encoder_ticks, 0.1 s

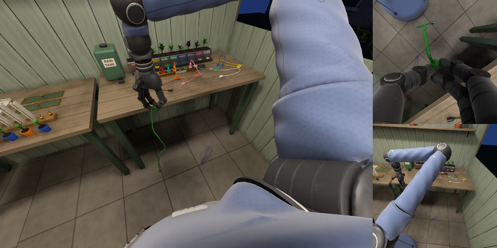R joints 120 31 -103 124 -78 23 138, 596 -77 979, 0 0 -100, 72 70 0, 0, tips 0 -13 176, 15 15 178, -15 3 174. Torso joints 547. Base. Camera 128 -35 1361, 61 -26 -75, -40 -92 0
3419,2401,879,3462,1157,2312,3623,0,0,-13,176,15,15,178,-15,3,174,547,0,0,2048

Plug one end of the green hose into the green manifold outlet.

3414,2401,876,3465,1160,2306,3626,0,0,-2,172,15,-3,170,-15,3,174,575,0,0,2048
